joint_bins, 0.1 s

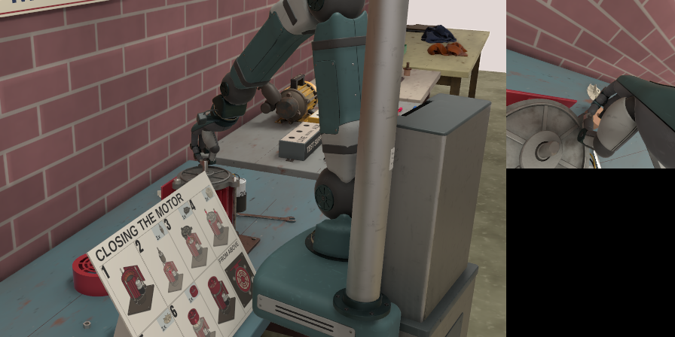R joints 20 4 129 10 3, 497 -145 188, 1 3 -100, 92 -39 0, 2, tips 18 34 106, 19 58 109, 6 44 69. Torso joints 569. Base. Camera -417 1032 720, 52 -79 -34, -83 -56 2

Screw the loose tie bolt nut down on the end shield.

128 128 128 128 128 18 127 127 128 128 129 128 128 128 128 128 128 128 128
